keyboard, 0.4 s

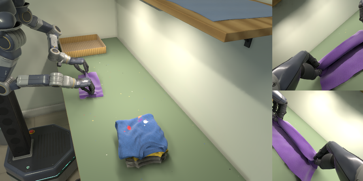R -269 748 1098, 32 92 22, 76 -38 53, 0, tips 12 41 125, 21 52 126, 4 47 125, -13 47 122, -28 49 110. L -341 748 1333, 43 90 7, -89 43 -15, 0, tips 15 -39 125, 22 -50 126, 4 -48 126, -12 -47 121, -28 -49 109. Base. Camera 1563, 1 56 83, 100 -1 0

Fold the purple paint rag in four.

R> a10 f6 s2 k4 j7 L> a12 f6 s3 k1 j5
